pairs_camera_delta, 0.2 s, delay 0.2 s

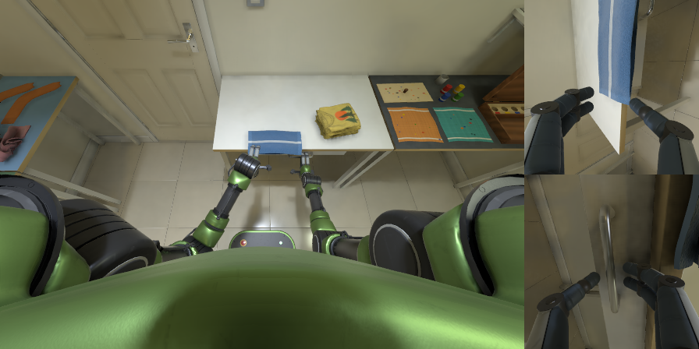R 239 -105 1036, 0 -82 57, 0 -57 -82, 32, tips 0 -25 145, 12 24 147, -12 24 147. L -31 -95 842, 12 -55 83, -7 83 56, 50, tips 0 34 145, 12 -33 147, -12 -33 147. Base. Head 0 66. Camera 1602, 0 -41 -91

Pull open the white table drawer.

R: position x=+0 y=+0 z=+0 grip=-16 thumb thumb_x=+0 thumb_y=+9 thumb_z=+0 index index_x=+0 index_y=-8 index_z=+0 middle middle_x=+0 middle_y=-8 middle_z=+0 | L: position x=+0 y=+0 z=+0 grip=+1 thumb thumb_x=+0 thumb_y=+0 thumb_z=+0 index index_x=+0 index_y=+0 index_z=+0 middle middle_x=+0 middle_y=+0 middle_z=+0
